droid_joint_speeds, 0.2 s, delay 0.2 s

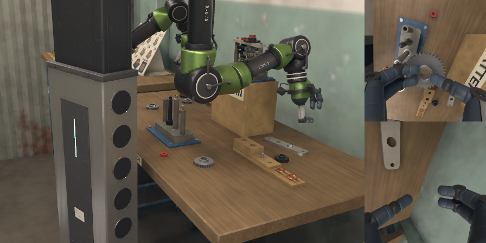R joints 19 -8 116 -17 -106 -23, 464 -390 138, 60 -23 -77, 80 15 58, 40, tips 0 -29 129, 12 28 130, -12 28 130. L joints -47 -13 138 -21 -91 -152, 327 19 223, 0 0 -100, 98 -21 0, 17, tips 0 16 128, 12 -18 132, -12 -19 131. Torso joints 761. Base. Camera -767 -892 529, 72 62 -32, 66 -75 3

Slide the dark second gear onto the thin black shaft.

[-0.02, 0.24, -0.38, 0.39, 0.02, 0.75, 0.68, 0.000, 0.000, 0.000, 0.000, 0.000, 0.000, 0.000, 0.000, 0.000, -0.04, -0.04, 0.01, -0.01, 0.02, 0.01, 0.98, 0.000, 0.000, 0.000, 0.000, 0.000, 0.000, 0.000, 0.000, 0.000, 0.000, 0.000, 0.000, 0.00]
